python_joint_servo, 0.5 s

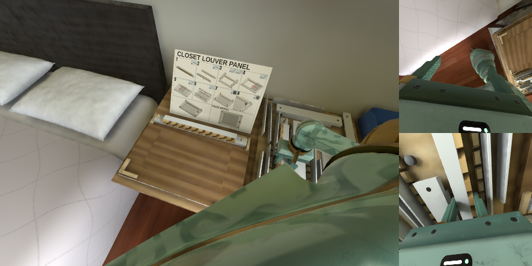R joints -39 47 14 112 71 -86 -101, 193 -462 825, 1 -1 -100, 72 69 0, 35. L joints 112 -22 75 98 -58 -139 -28, 392 413 1305, 0 0 -100, 0 -100 0, 110. Torso joints 430. Base. Head -28 56. Camera 101 -34 1455, 49 -26 -83, -47 -88 0
right.servo_j([-0.683, 0.820, 0.245, 1.961, 1.231, -1.505, -1.767])
right.gripper.move(0.035)
left.servo_j([1.953, -0.385, 1.315, 1.702, -1.010, -2.422, -0.489])
left.gripper.move(0.110)
torso.move(0.430)
base.move(0.000, 0.000, 0.000)
head.move(-0.488, 0.978)

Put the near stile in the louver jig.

right.servo_j([-0.690, 0.939, 0.274, 2.179, 1.379, -1.692, -1.339])
right.gripper.move(0.001)
left.servo_j([1.951, -0.385, 1.315, 1.703, -1.009, -2.421, -0.490])
